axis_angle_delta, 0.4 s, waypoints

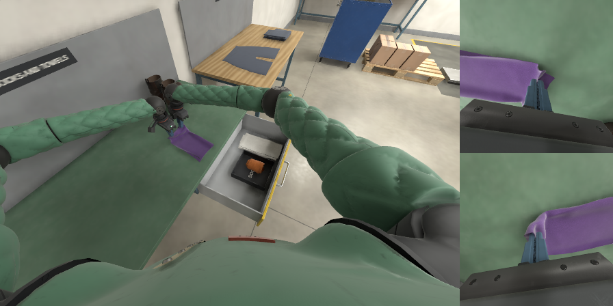R 843 187 264, -4 9 -100, -70 -72 -4, 2. L 778 240 264, 9 -3 -100, 70 72 4, 2. Base. Head -8 54. Camera 138 -9 917, 57 -8 -81, -14 -99 0

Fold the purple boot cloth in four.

right position: 2.7 2.8 -3.3; rotation: -0.74 0.67 0.07 12.3; gripper: 0.0
left position: 2.7 2.7 -3.2; rotation: -0.74 0.67 -0.07 11.9; gripper: 0.0
base: 0.0 0.0 0.0
